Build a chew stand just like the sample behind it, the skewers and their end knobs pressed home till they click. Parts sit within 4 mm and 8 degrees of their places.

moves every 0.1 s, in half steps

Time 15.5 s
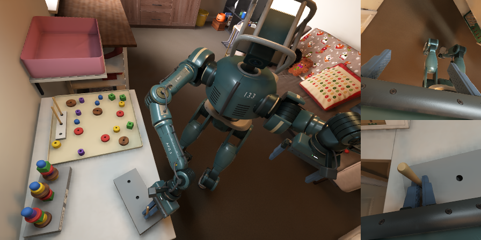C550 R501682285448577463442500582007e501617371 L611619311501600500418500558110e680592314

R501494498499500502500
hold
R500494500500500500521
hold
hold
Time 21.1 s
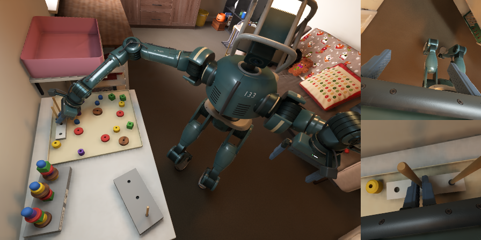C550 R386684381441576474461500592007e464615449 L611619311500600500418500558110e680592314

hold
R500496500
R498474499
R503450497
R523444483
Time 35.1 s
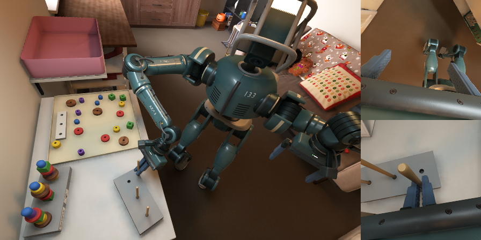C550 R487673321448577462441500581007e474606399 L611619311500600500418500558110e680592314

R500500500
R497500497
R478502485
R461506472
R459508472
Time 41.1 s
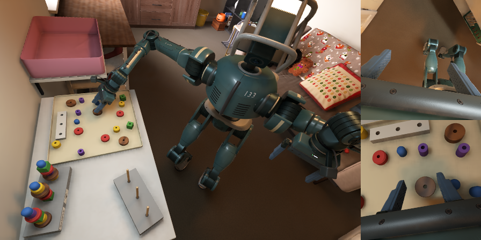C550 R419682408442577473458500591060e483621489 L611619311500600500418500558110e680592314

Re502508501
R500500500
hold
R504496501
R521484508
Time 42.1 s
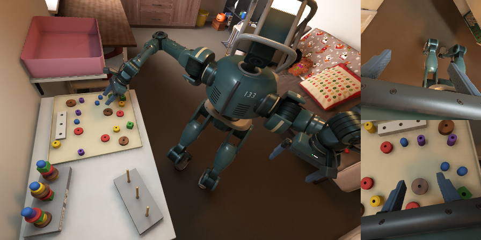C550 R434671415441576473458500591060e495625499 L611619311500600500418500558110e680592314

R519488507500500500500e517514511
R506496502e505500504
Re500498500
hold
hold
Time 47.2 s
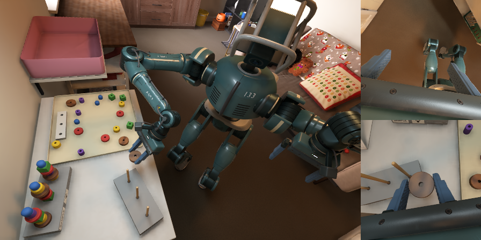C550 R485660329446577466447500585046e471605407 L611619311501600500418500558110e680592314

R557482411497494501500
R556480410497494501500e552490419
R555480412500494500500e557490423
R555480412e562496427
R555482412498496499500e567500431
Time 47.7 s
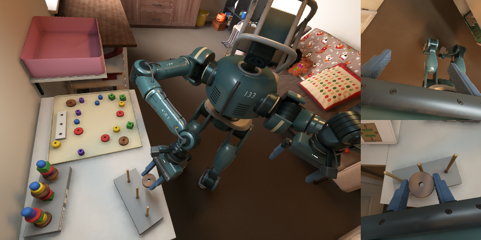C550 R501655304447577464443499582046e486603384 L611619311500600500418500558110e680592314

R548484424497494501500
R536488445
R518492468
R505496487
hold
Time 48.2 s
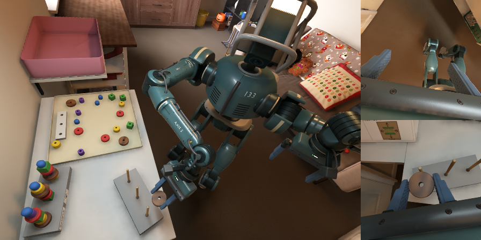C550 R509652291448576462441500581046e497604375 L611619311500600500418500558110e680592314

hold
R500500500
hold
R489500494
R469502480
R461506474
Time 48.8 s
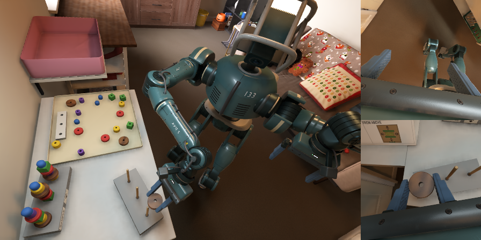C550 R505653288448576462441500581046e497604374 L611619311500600500418500558110e680592314

R466506476
R478506485
R491508495
R498510499
R500512500
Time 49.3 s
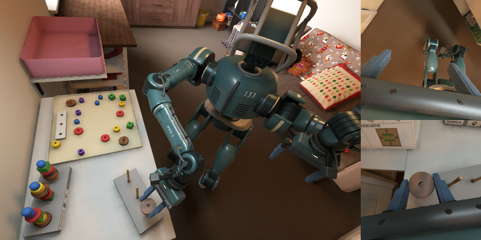C550 R501655285448576462441500581046e497607374 L611619311500600500418500558110e680592314

R500526500
R500546500
R500564500
R502578501e504534495
R502584501
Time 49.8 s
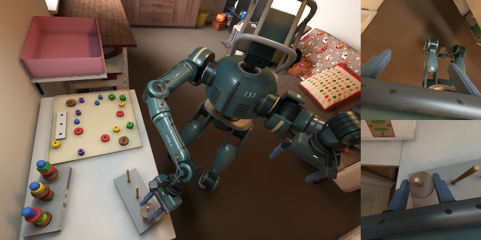C550 R501671285448576462441500581046e498613373 L611619311500600500418500558110e680592314

R502582501
R500566500
R500544500
R500524500
hold
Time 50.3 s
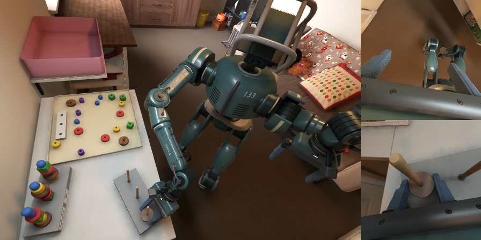C550 R501684285447576462441500581046e500622372 L611619311500600500418500558110e680592314

hold
R500500500501500498511
hold
hold
hold
R502496501
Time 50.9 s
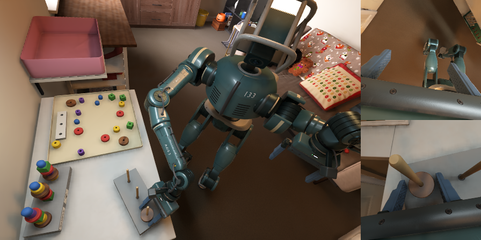C550 R501684285448577462441500581057e499622372 L611619311500600500418500558110e680592314

R505472504
R510446508
R513424511
R517412513e494444504
R516408515
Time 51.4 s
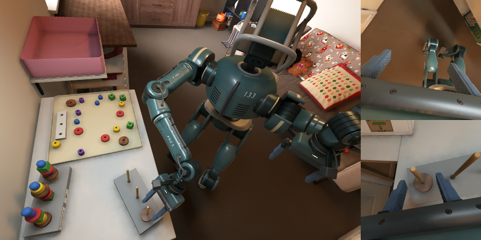C550 R504669287448577462441500581057e497613373 L611619311500600500418500558110e680592314

R511414521502502501500
R493440547502510501500
R475468572500518500500
R461494586500520500500
R456510588500522500500
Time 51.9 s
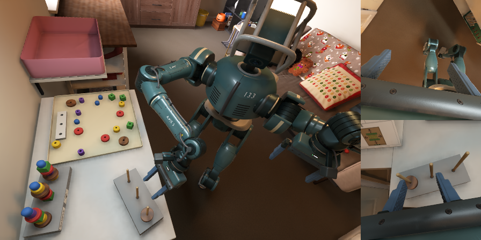C550 R501655303444576467450500587057e488604382 L611619311500600500418500558110e680592314

R453516589500524500500
R453518591502524501500e454500553
R455518592502522501500e458498555
R455516590502522501500e462502554
R455518590503524499500e463506559
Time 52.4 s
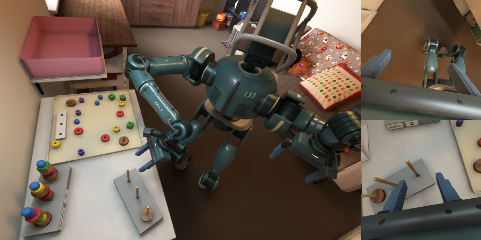C550 R488658327438576480469500595057e476604397 L611619311500600500418500558110e680592314

R455518590501524498500e467508560
R455516590500522500500e470508563
R455516592502522501500e469510570
R455516590502524501500e474510569
R456516588502524501500e477508572
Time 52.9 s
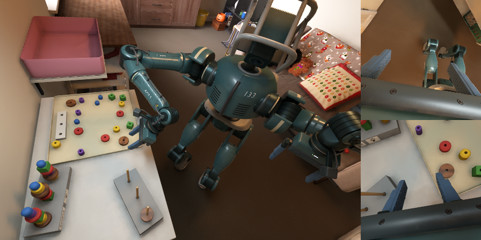C550 R475663352436576494491500600057e467606415 L611619311500600500418500558110e680592314

R456514588500522500500
R455512590500522500500
R457514591503522499500
R458516589503522499500
R456516588500522500500
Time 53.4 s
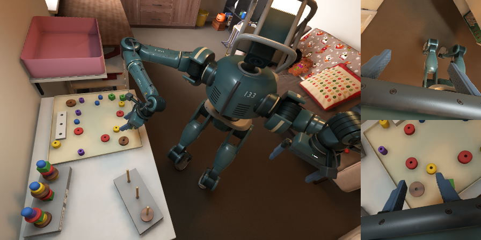C550 R463667377436577508512500599057e464610438 L611619311500600500418500558110e680592314

R455514590500522500500
R457514591502522501500
R458514589502522501500
R456512588500522500500
R456512588500524500500
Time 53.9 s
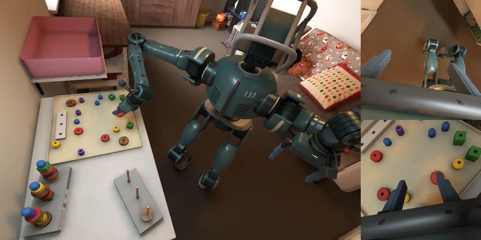C550 R450671402439577521532500595057e468615463 L611619311500600500418500558110e680592314

R458514589502522501500
R458514589501522503500
R458514589499522502500
R456514588500522500500
R459518587500522500500
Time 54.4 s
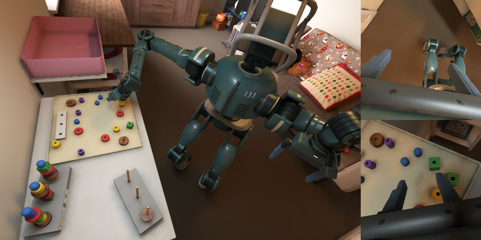C550 R439675425444577532550500586057e477618482 L611619311500600500418500558110e680592314

R464524578500520500500e535514539
R475530555500514500500
R485530529
R494520511502502501500
R499506502
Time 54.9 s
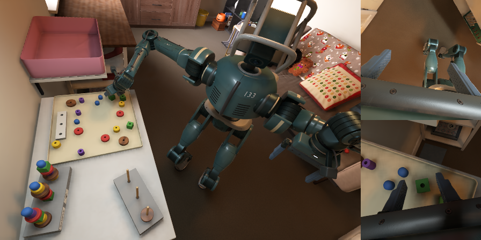C550 R432682440449576540561500579057e482620488 L611619311500600500418500558110e680592314

hold
hold
R497518501500500500483
R497536501
R497538501500502500500
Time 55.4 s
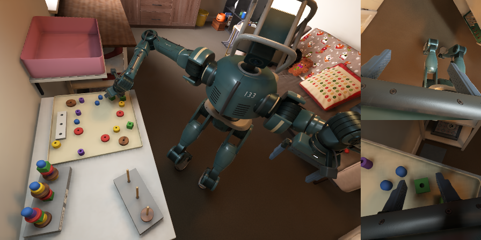C550 R431685440449576540561499579057e481620486 L611619311500600500418500558110e680592314

R500534500
R500526500
R500516500
hold
R500502500
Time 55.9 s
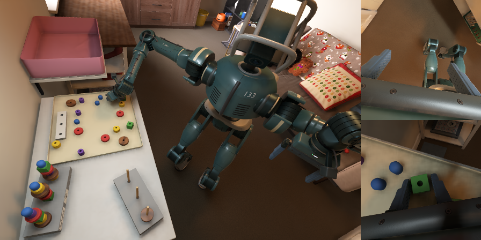C550 R431692440449576540562500579040e479620484 L611619311500600500418500558110e680592314

hold
hold
R500500500500500500460
hold
hold
hold
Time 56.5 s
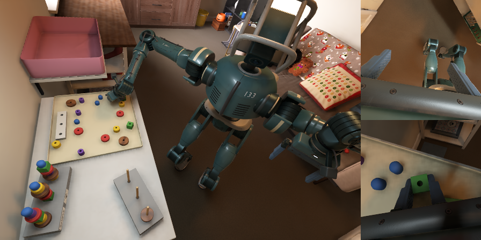C550 R431692440449576540562500579027e479620484 L611619311500600500418500558110e680592314

hold
hold
R500486500
R500460500
R504440489500496500500
R514432469500492500500
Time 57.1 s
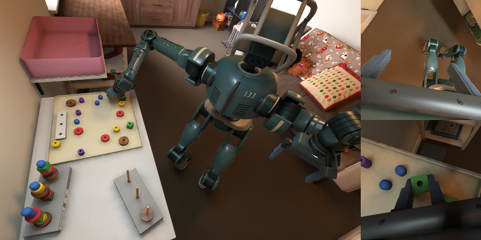C550 R432684439449576539561500579027e481620486 L611619311500600500418500558110e680592314

R524442447500486500500
R534464427500480500500
R538480416500478500500
R540484412500476500500
R540484412500476500500
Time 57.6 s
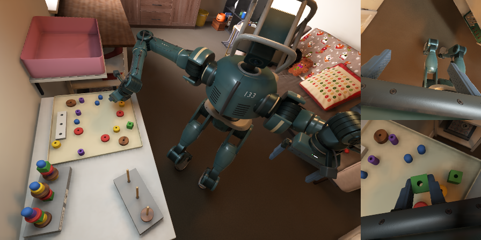C550 R441674420442576529545500589027e474618478 L611619311500600500418500558110e680592314

R541484413501476498500e465482435 Le502500501
R541486413501476498500
R540484412500476500500
R540484412498476499500
R540484412498476499500
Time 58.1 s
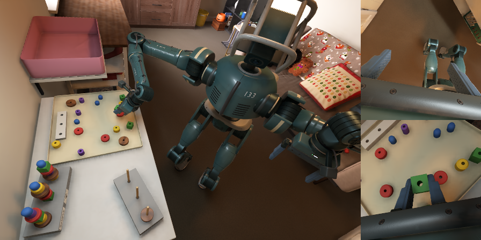C550 R452669395437576515523500597027e466613458 L611619311500600500418500558110e680592314

R541484413500476500500e484478417
R541484415500476500500e491478417
R540484412498476499500e495484423
R540484412498476499500e501484423
R541482413500476500500
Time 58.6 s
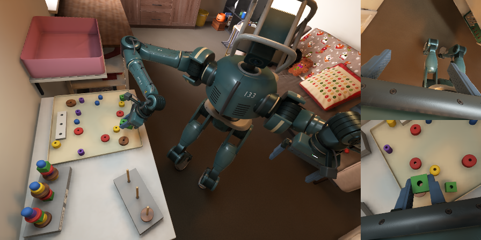C550 R464665371435576500500500600027e464608435 L611619311501600500418500558110e680592314

R541482413500476500500
R541482413500476500500
R541484413500476500500
R541484413498476499500
R541484413498476499500
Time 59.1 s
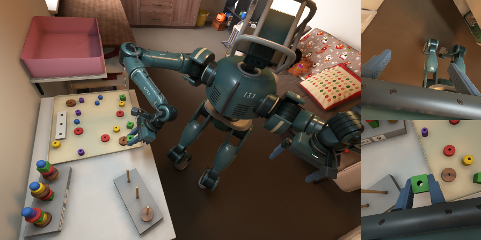C550 R476660346437576486478500597027e468605415 L611619311500600500418500558110e680592314

R541484413500474500500
R541484413500474500500e526486442
R541484413498476499500
R541484413498476499500
R541484413498476499500
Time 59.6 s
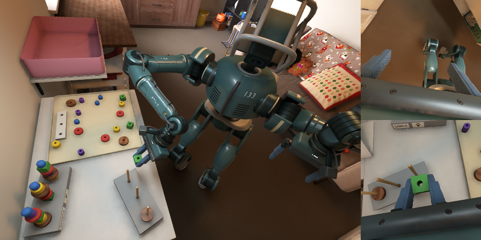C550 R488655322442577472455499590027e476602398 L611619311500600500418500558110e680592314

R541484415500476500500
R536486428500480500500
R526490448498486499500
R514494469498490499500
R505496487
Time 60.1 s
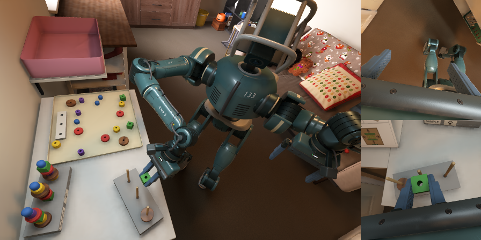C550 R497652305448577463441500581027e483602388 L611619311500600500418500558110e680592314

hold
hold
R482502491
R467506481
R465508478
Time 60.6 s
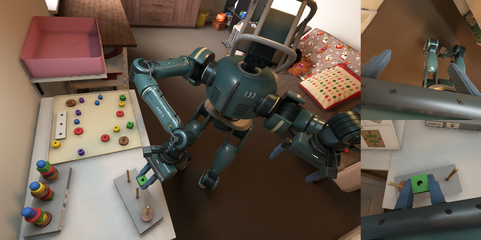C550 R493653303448577462441500581027e483603388 L611619311500600500418500558110e680592314

R474506484
R488506491
R496508499
R500512500e500500500
R500518500e500500500
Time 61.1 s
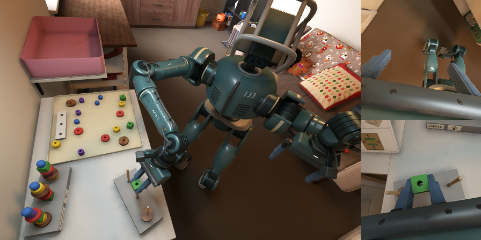C550 R490655300448577462441500581027e483604387 L611619311500600500418500558110e680592314

R500536500
R500556500
R500572500
R500580500
R502582501
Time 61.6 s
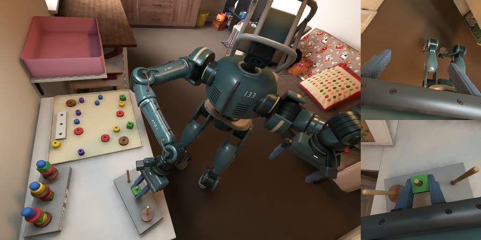C550 R489671300448577462441500581027e483612385 L611619311500600500418500558110e680592314

R502578501
R499556502
R499532502
R500514500500500500500
R500506500
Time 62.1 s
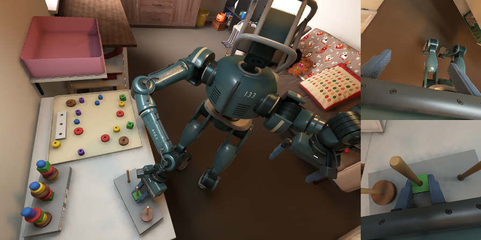C550 R490684300448577462441500581027e484620384 L611619311500600500418500558110e680592314

hold
hold
R500500500500500500517
hold
hold
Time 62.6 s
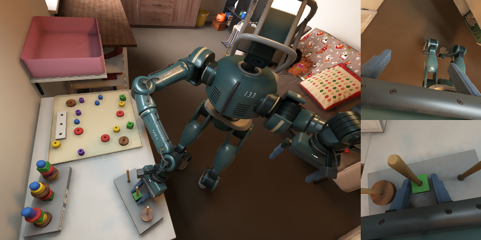C550 R490684300448576462441500581044e484620384 L611619311500600500418500558110e680592314

R500500500
R503486503
R507460505e494472504
R512436507e496458505
R515420512
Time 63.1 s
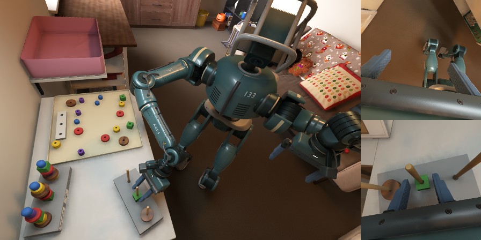C550 R492674302448576462441500581044e484615385 L611619311500600500418500558110e680592314

R516412515
R514408514
R501426530
R482458558
R462490578500502500500
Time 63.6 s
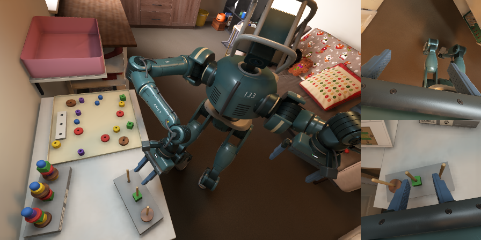C550 R491656312448576462441500581044e479604393 L611619311500600500418500558110e680592314

R453512585e454498577
R450526586e455506584
R448530585e460512588
R448530585503502499500e466516590
R450528586e474514591
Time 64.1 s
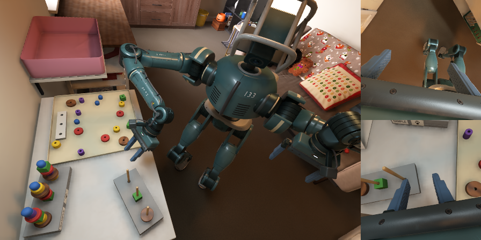C550 R477663336448577463442500581044e467606416 L611619311500600500418500558110e680592314

R450528586500502500500
R449526583500502500500
R448528585
R450528586500502500500
R450526586
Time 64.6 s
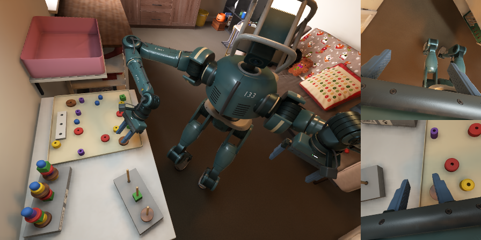C550 R463670360447576463443500582044e464612445 L611619311500600500418500558110e680592314

R450526586500502500500
R451530584
R452534580
R463538563
R478536536500502500500
